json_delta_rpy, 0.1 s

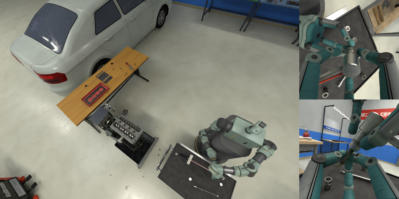R 518 -19 979, 81 50 31, 59 -75 -31, 4, tips 0 -15 146, 0 5 144, -9 4 143. L 519 -42 1029, -2 48 -88, 0 88 48, 39, tips 0 27 147, 24 -14 146, -24 -14 146. Base. Camera 789 -522 2515, -37 -34 -87, -56 82 -9

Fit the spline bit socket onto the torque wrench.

{"right": {"grip": 0.25}, "left": {"grip": 0.22, "thumb": {"thumb_x": 0.0, "thumb_y": -3.1, "thumb_z": 0.0}, "index": {"index_x": -2.0, "index_y": 1.3, "index_z": 0.0}, "middle": {"middle_x": 1.4, "middle_y": 0.9, "middle_z": 0.0}}}
